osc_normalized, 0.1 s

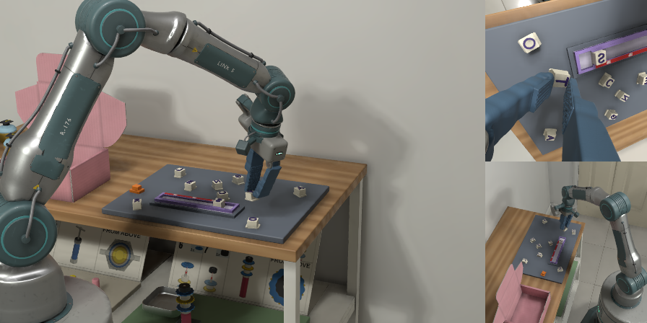R 412 -378 79, 17 21 -96, 67 69 27, 19. Base. Camera -1210 -671 739, 92 18 -34, 18 -98 -2

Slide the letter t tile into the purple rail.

[0.006, 0.052, 0.000, -0.015, -0.027, -0.299, 0.62, 0.000, 0.000, 0.000]
